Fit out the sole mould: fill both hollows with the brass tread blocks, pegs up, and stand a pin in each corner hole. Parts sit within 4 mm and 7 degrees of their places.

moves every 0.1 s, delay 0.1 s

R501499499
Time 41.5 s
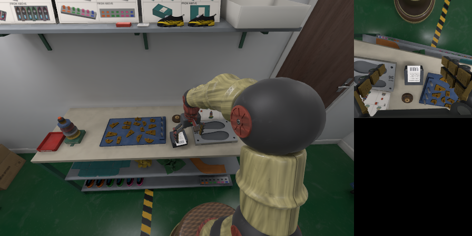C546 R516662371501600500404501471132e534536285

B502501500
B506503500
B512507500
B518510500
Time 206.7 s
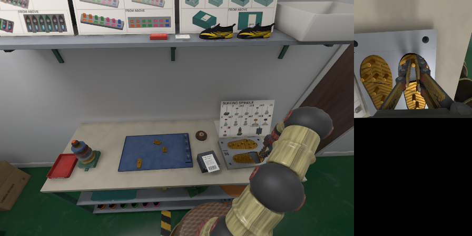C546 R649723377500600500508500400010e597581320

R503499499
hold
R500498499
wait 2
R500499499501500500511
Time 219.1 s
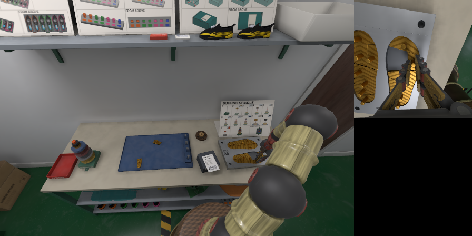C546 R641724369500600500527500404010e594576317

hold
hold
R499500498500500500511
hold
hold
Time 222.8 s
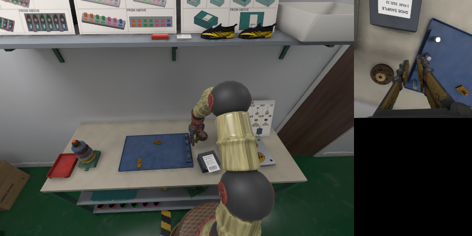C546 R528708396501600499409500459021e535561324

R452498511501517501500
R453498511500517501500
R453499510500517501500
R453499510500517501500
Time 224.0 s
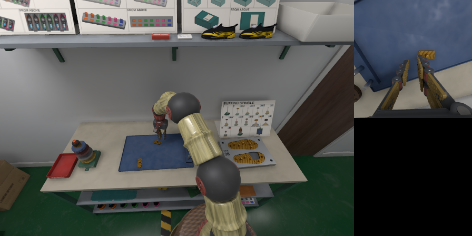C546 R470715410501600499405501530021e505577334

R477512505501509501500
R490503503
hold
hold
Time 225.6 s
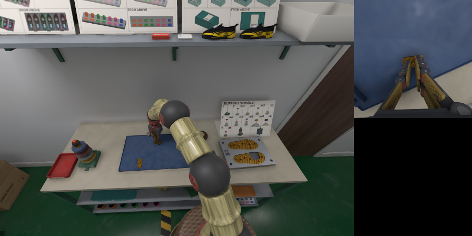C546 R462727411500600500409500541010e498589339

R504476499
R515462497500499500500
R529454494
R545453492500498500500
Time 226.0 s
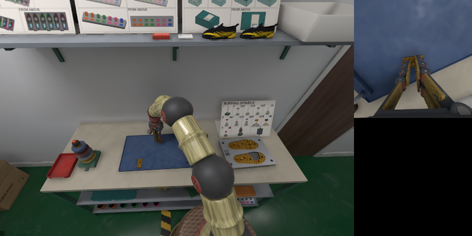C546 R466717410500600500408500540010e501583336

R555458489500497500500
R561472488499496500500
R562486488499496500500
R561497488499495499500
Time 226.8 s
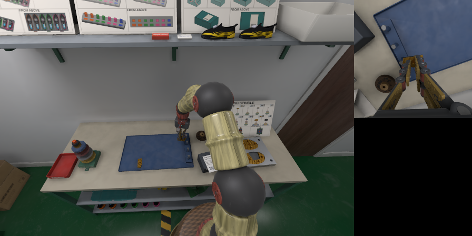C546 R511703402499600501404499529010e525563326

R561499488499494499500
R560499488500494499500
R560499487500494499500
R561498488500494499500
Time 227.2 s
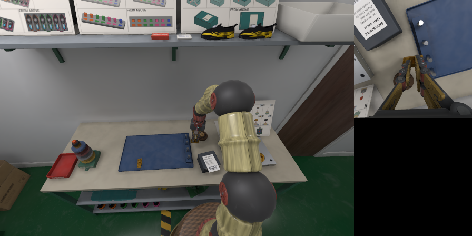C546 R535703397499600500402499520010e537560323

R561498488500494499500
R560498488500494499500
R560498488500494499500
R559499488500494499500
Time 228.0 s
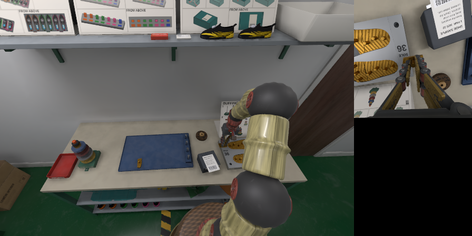C546 R584703388499600500400499503010e559559318

R560498488500494499500
R560498489500494499500
R560499489500495499500
R559503489500495498500
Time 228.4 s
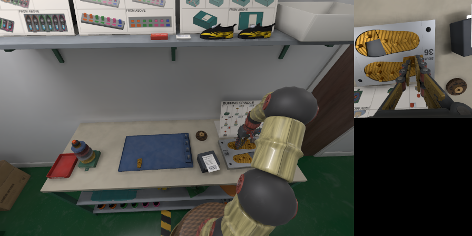C546 R608703384499600500400499495010e571561317

R559508489500495498500
R556518489500496499500
R551524489500497499500
R538522491500498499500
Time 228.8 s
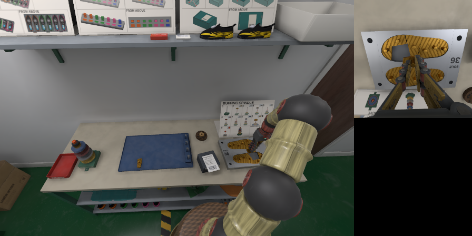C546 R631709379499600500401499489010e584567317

R524512495
R510503498500499499500
Re504501505
hold
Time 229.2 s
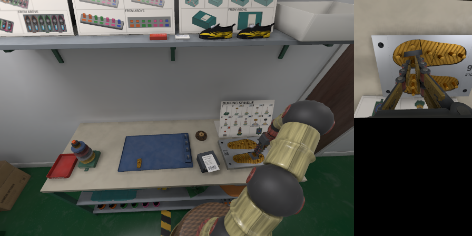C546 R640714378499600500401499487010e591573318

hold
R500503498500501499500
R500508498
R499512498500501500500
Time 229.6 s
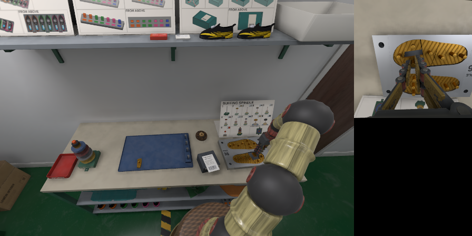C546 R640715378500600500401500488010e591573319

R499512499
R500510499
R500508499
R500506498
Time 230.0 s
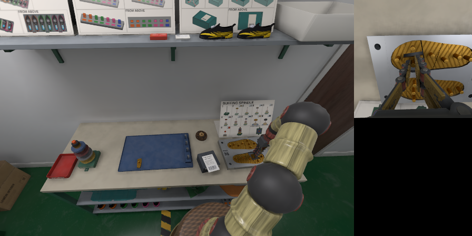C546 R640721378500600500401500488010e593576320

R499505497
R500502496
R500500495
R500499495
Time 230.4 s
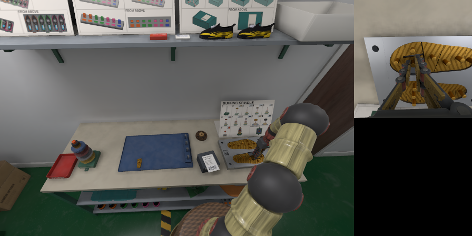C546 R640724377500600500401500488010e593578321

hold
R500499497
hold
hold
hold
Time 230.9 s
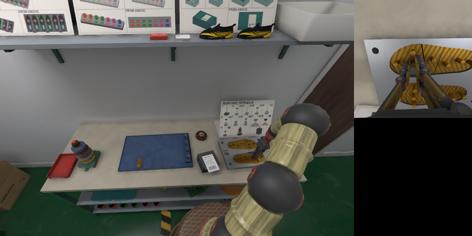C546 R641724376500600500401500488010e594578321

R500499499500500500511
R500500499
hold
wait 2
R499496499
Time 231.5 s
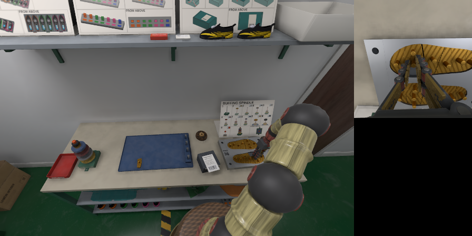C546 R641724376500600500401500488017e594578321

R498486498
R495475498500501500500
R483463498500504500500
R467459498500507500500
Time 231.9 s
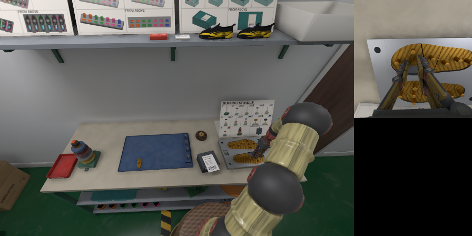C546 R640720376500600500401500488021e592575319

R451468498500511500500
R441483497500514500500
R436495496499516501500
R436498496499516501500
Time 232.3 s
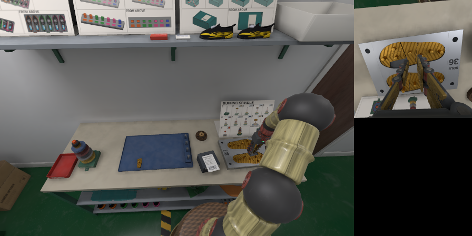C546 R623708376501600500400501503021e580563315

R436499496500516501500
R436499495500515501500
R436498495500516501500
R436498496500516501500
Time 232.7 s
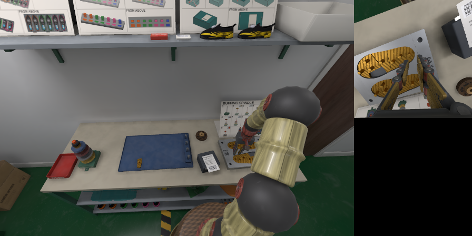C546 R597708374501600500403501525021e567558314

R436499496500516501500
R436499497500515501500
R436499496500515501500
R436499496500516502500
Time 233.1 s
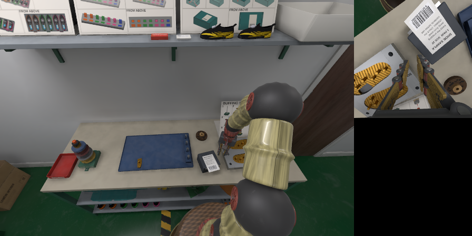C546 R572708374501600500411501546021e555555313

R436499496500516502500
R436499496500516501500
R436499497500516501500
R436499497500516501500
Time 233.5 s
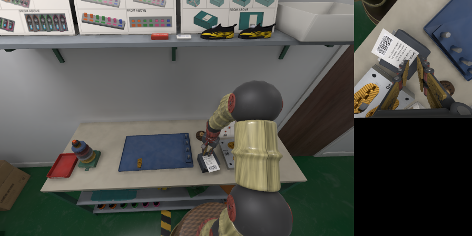C546 R546708373501600500423501564021e542553312

R436499497500516502500
R436499497500515502500
R436499497500515502500
R436499497500516501500
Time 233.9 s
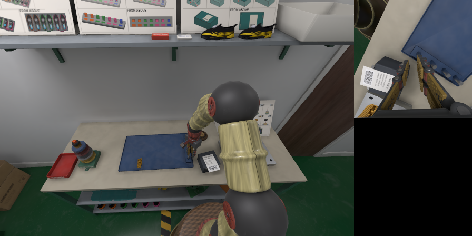C546 R520708372501600500439501579021e530553311

R437499497500516501500
R437499498500516501500
R437499498500516502500
R437499498500516502500
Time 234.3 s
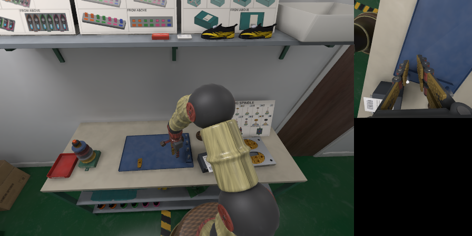C546 R495708371502600500458501591021e518555311

R437499497500516502500
R437499497500516501500
R437502497500515501500
R437506498500515501500
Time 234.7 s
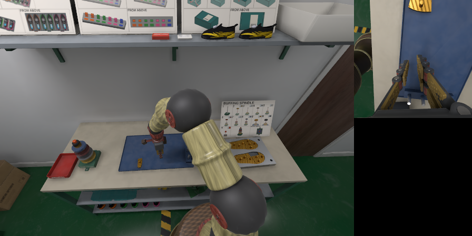C546 R469708370501600500480500598021e505559312

R437518498500516502500
R439529498500515502500
R451529497500512501500
R465518498500508501500
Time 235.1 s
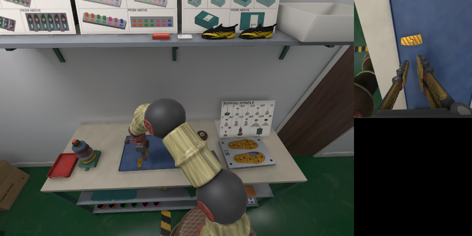C546 R443715370501600500501500600021e490569315

R483507499501505502500
hold
hold
R501498500
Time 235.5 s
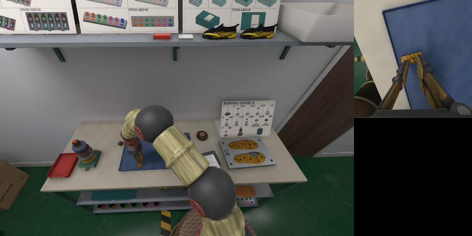C546 R435720369500600500510500600021e485574315

hold
hold
R500499500
hold
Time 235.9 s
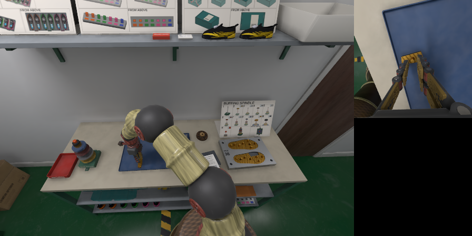C546 R434720369500600500509500600021e485574316

hold
R501498499
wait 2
R501506498
R501513498
R501516498
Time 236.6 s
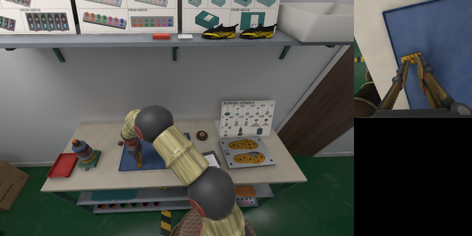C546 R434721369500600500509500600021e484575316

R501512499500500500486
R501507499
hold
R501499499
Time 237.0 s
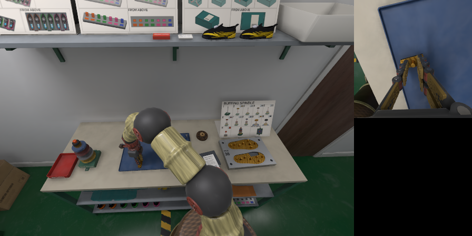C546 R434727369500600500509500600021e482579317

hold
hold
R501496500
R501488500
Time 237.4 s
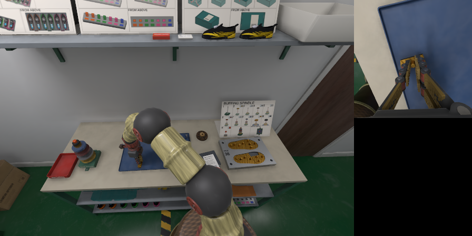C546 R434727369500600500509500600011e482579318

R504476500500499500500
R515463500500497500500
R529454501500495500504
R545452503500492500500
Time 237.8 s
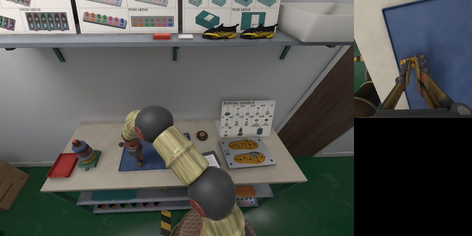C546 R436720368500600500508500600010e486573315

R556457504500489500500
R562473504499487500500
R562487504499486499500
R562497504499486498500
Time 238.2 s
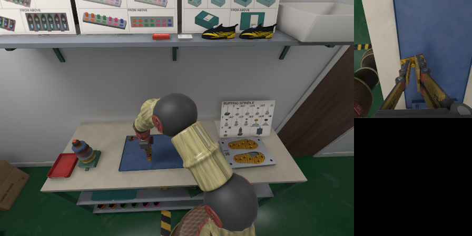C546 R456704371499600501494499600010e501559310

R561498504500486499500
R562498503500486499500
R563498503501486499500
R563499503501486499500
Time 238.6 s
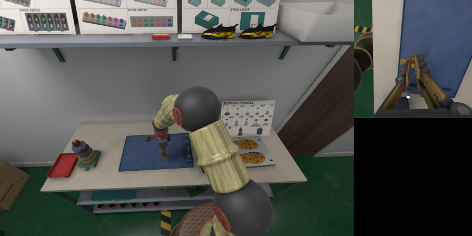C546 R480703372499600500474500597010e513555309

R562499504500487499500
R562498504500487499500
R562498504500486499500
R562499504500486499500
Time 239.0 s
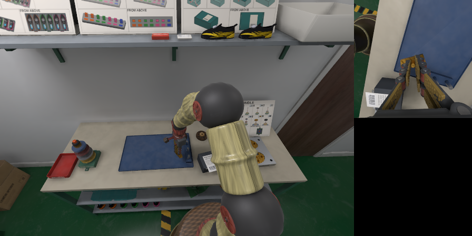C546 R505703374499600500456500590010e525553309

R562499504500486499500
R562498504500487499500
R562498504500487499500
R561499504500486499500
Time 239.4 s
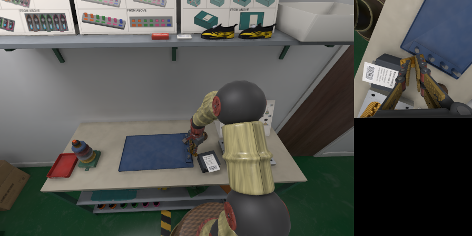C546 R529703375499600500440500580010e536552310

R561499504501486499500
R561499504501486499500
R562498504500487498500
R561498504500487498500
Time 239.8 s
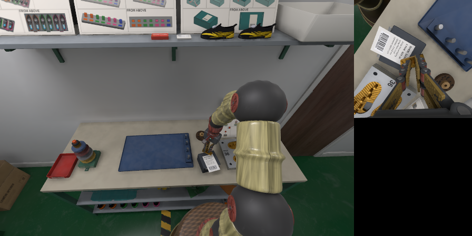C546 R554703377498600500426499567010e547553311

R561499504500486499500
R561499504500486499500
R561499504500486499500
R561498504501487499500
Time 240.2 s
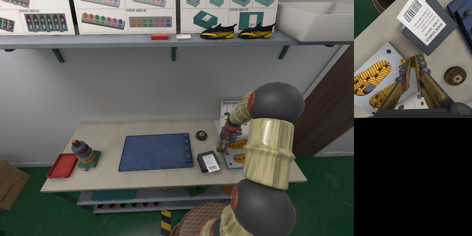C546 R579703379499600499414499551010e558555313

R561498504501487499500
R561498504501486498500
R560499504500486498500
R561503504500486499500
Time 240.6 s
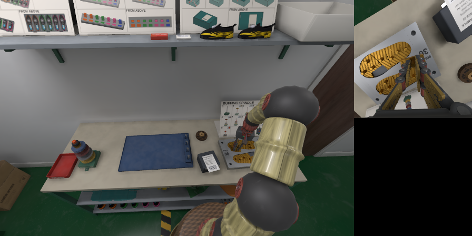C546 R603703380499600500406499534010e570559315

R561509504500487499500
R558519504501487499500
R552524503501487498500
R538521502501490498500
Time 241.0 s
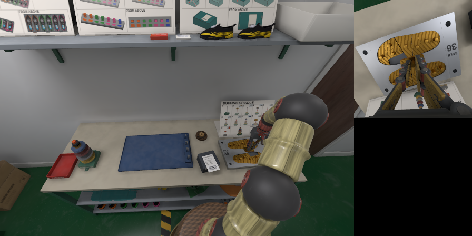C546 R627707382499600500401499516010e583567318

R524512501501494499500
R510503500500497499500
R503499499
hold
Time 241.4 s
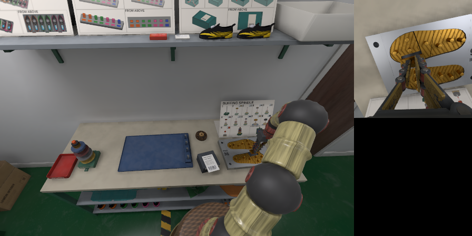C546 R638714382499600500400499506010e590575321

hold
Re503499504
hold
hold
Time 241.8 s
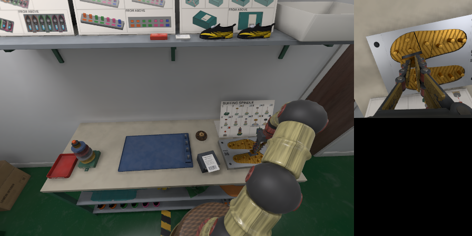C546 R639714383500600499400500506010e590575321

R500502499
R500507498
R500512498
R499511498
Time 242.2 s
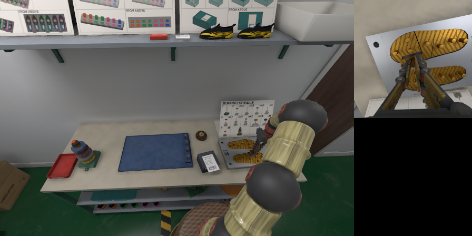C546 R639716383500600499400500506010e591575322

R499508499
R499504499
R499502500
R499500500
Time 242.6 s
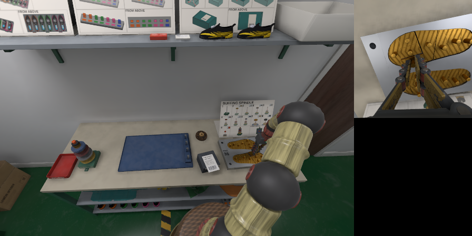C546 R639721382500600499400500506010e592578323

R499499500
R499499500
R499500500
R499502499
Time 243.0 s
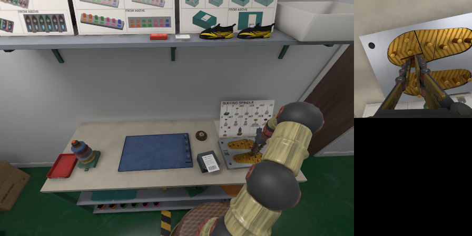C546 R639721383500600499400500506010e592579324

R500503499
R500503499501500500500
R500501498
R499500498
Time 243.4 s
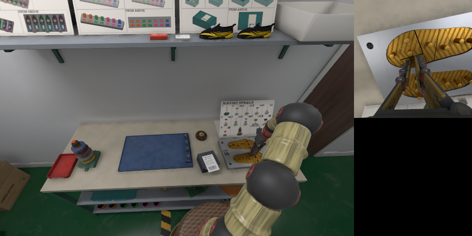C546 R639724383500600500400500506010e593580324

hold
R499499499
hold
hold
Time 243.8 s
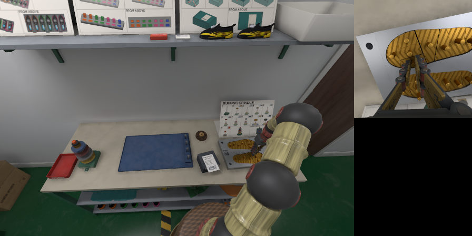C546 R639724383500600500400500506010e593580324

R500500499500500500511
hold
hold
hold
hold
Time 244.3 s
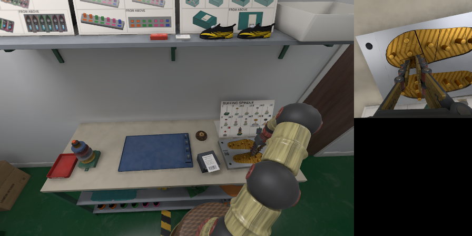C546 R639724383500600500400500505017e593580325

R498497498
R498489498
R497478499
R490464499
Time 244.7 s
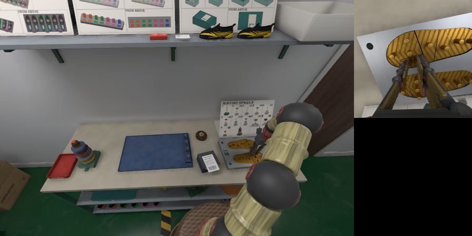C546 R639722383500600500400500506021e592580324

R477460497
R462467496
R449481495500500500506
R444492495
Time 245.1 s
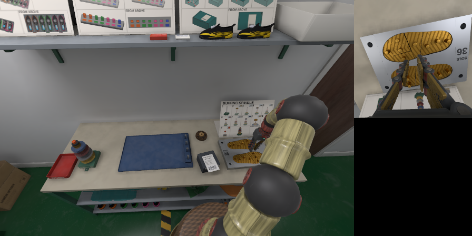C546 R628709382500600500400500506021e585569319

R443496496
R444499495499500501500
R443499494
R443498494
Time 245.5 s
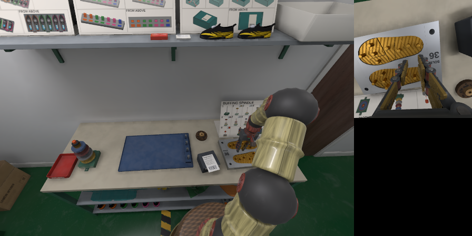C546 R605708381501600500400501506027e573562318

R443498494
R444498495
R444498495
R443499495
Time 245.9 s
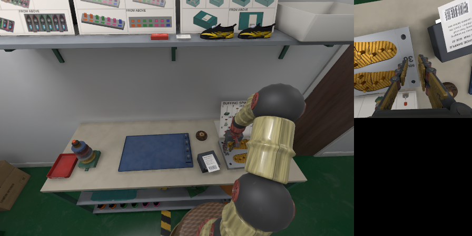C546 R583708380501600500400501506027e562558316

R443499495
R443498495500501501500
R443498495
R443498495
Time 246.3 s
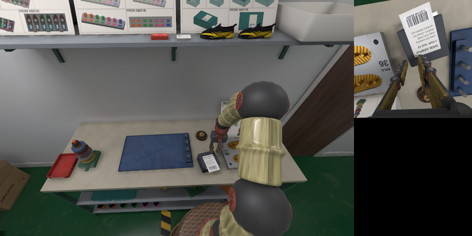C546 R560708378501600500400501506027e550556315

R444498495
R444499495
R444499495
R447501496
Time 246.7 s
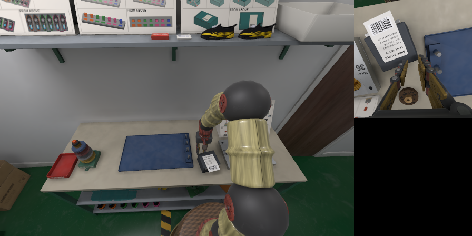C546 R537708376501600500400501506027e540554314

R453505497
R469510498
R485513499
R497510499
